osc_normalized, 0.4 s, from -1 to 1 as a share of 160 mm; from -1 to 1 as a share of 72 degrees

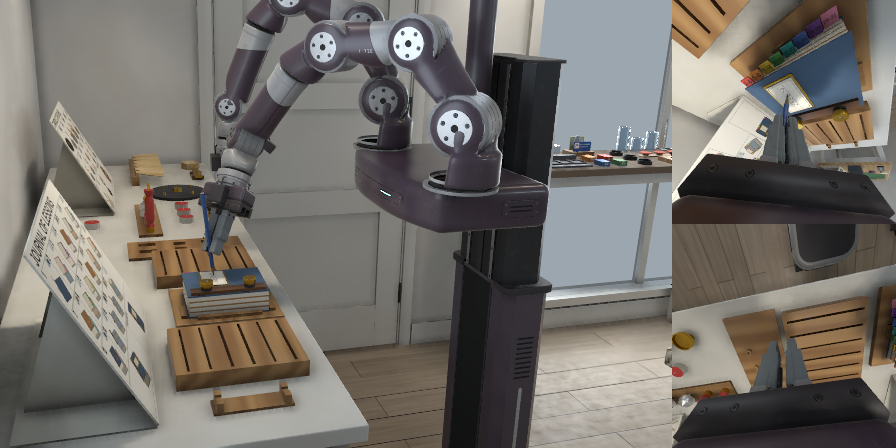R 374 -323 991, 0 0 -100, 2 100 0, 12. L 458 -45 980, 37 38 -85, -72 69 0, 7. Base. Camera 645 1284 1426, -30 -91 -28, -95 30 3

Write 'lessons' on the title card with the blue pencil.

[0.000, 0.000, 0.000, 0.000, 0.000, 0.000, 0.75, 0.002, 0.018, 0.000, 0.000, 0.000, 0.000, 1.00, 0.000, 0.000, 0.000]
